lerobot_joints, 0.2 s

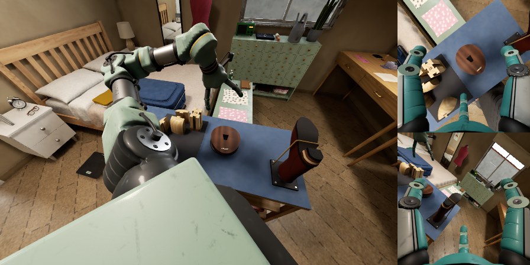R joints 37 58 -12 125 -85 52 -127, 462 -170 489, 43 90 -7, 90 -43 6, 142, tips 0 -82 147, 71 41 147, -71 41 147. L joints 51 88 -30 129 -132 104 -48, 415 439 363, 50 5 -87, 51 -82 24, 142, tips 0 82 147, 71 -41 147, -71 -41 147. Torso joints 434. Base. Head 58 49. Camera 66 66 687, 35 56 -76, 85 -53 0
{"right_j1.pos": 37.2, "right_j2.pos": 58.1, "right_j3.pos": -11.7, "right_j4.pos": 125.2, "right_j5.pos": -84.9, "right_j6.pos": 52.3, "right_j7.pos": -127.0, "right_grip.pos": 100, "right_thumb_x.pos": 0.0, "right_thumb_y.pos": -81.8, "right_thumb_z.pos": 146.7, "right_index_x.pos": 70.7, "right_index_y.pos": 40.8, "right_index_z.pos": 146.7, "right_middle_x.pos": -70.7, "right_middle_y.pos": 40.8, "right_middle_z.pos": 146.7, "left_j1.pos": 51.0, "left_j2.pos": 87.8, "left_j3.pos": -30.1, "left_j4.pos": 128.8, "left_j5.pos": -132.4, "left_j6.pos": 104.2, "left_j7.pos": -48.0, "left_grip.pos": 100, "left_thumb_x.pos": 0.0, "left_thumb_y.pos": 82.0, "left_thumb_z.pos": 146.6, "left_index_x.pos": 71.1, "left_index_y.pos": -41.0, "left_index_z.pos": 146.5, "left_middle_x.pos": -71.1, "left_middle_y.pos": -41.0, "left_middle_z.pos": 146.5, "t1.pos": 434.3, "forward.pos": 0.0, "left.pos": 0.0, "turn_left.pos": 0.0, "pan.pos": 57.7, "tilt.pos": 48.9}

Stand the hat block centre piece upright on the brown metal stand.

{"right_j1.pos": 37.6, "right_j2.pos": 58.1, "right_j3.pos": -11.8, "right_j4.pos": 125.2, "right_j5.pos": -85.0, "right_j6.pos": 52.4, "right_j7.pos": -126.7, "right_grip.pos": 100, "right_thumb_x.pos": 0.0, "right_thumb_y.pos": -81.8, "right_thumb_z.pos": 146.7, "right_index_x.pos": 70.7, "right_index_y.pos": 40.8, "right_index_z.pos": 146.8, "right_middle_x.pos": -70.7, "right_middle_y.pos": 40.8, "right_middle_z.pos": 146.8, "left_j1.pos": 51.0, "left_j2.pos": 93.4, "left_j3.pos": -36.3, "left_j4.pos": 129.1, "left_j5.pos": -134.5, "left_j6.pos": 103.2, "left_j7.pos": -38.0, "left_grip.pos": 100, "left_thumb_x.pos": 0.0, "left_thumb_y.pos": 82.0, "left_thumb_z.pos": 146.6, "left_index_x.pos": 71.1, "left_index_y.pos": -41.1, "left_index_z.pos": 146.5, "left_middle_x.pos": -71.1, "left_middle_y.pos": -41.1, "left_middle_z.pos": 146.5, "t1.pos": 432.3, "forward.pos": 0.2, "left.pos": -0.2, "turn_left.pos": 0.0, "pan.pos": 57.7, "tilt.pos": 48.9}
